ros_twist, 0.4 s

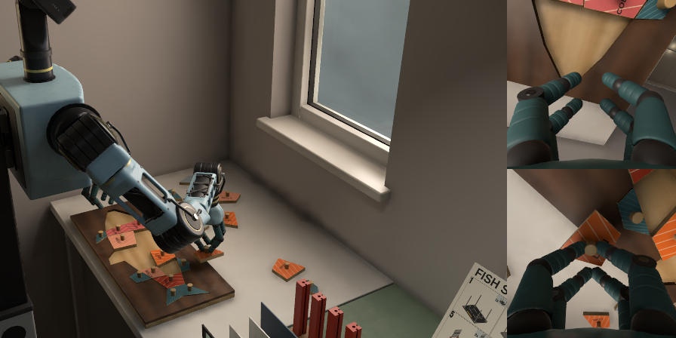R 439 -76 898, 1 0 -100, -68 73 -1, 7, tips 19 -12 130, 19 11 131, -19 6 131, -19 -5 131. L 273 308 898, 0 0 -100, -96 -29 0, 23, tips 19 20 131, 19 -19 131, -19 -19 131, -19 19 131. Base. Camera -293 -1372 1872, 50 74 -44, 84 -55 3

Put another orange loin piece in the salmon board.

right_twist: {linear: {x: -0.116, y: 0.043, z: 0.001}, angular: {x: -0.01, y: -0.02, z: 1.32}}
right_gripper: {position: 0.000}
right_thumb: {thumb_x: 0.000, thumb_y: 0.000, thumb_z: 0.000}
right_index: {index_x: 0.000, index_y: 0.000, index_z: 0.000}
right_middle: {middle_x: 0.000, middle_y: 0.000, middle_z: 0.000}
right_ring: {ring_x: 0.000, ring_y: 0.000, ring_z: 0.000}
left_twist: {linear: {x: 0.000, y: 0.000, z: 0.000}, angular: {x: 0.00, y: 0.00, z: 0.00}}
left_gripper: {position: 0.023}
left_thumb: {thumb_x: 0.000, thumb_y: 0.000, thumb_z: 0.000}
left_index: {index_x: 0.000, index_y: 0.000, index_z: 0.000}
left_middle: {middle_x: 0.000, middle_y: 0.000, middle_z: 0.000}
left_ring: {ring_x: 0.000, ring_y: 0.000, ring_z: 0.000}
cmd_vel: {linear: {x: 0.000, y: 0.000}, angular: {z: 0.000}}
